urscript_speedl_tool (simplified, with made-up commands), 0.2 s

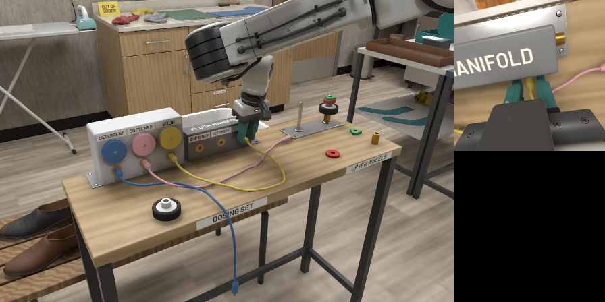R 61 489 1017, -11 98 18, 86 0 52, 25. Camera 1342, 0 47 88, 100 -1 0

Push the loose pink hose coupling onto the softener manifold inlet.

speedl(in_tool([-0.035, 0.024, -0.073, -0.06, 0.00, 0.26]), a=5)
rq_move(186)
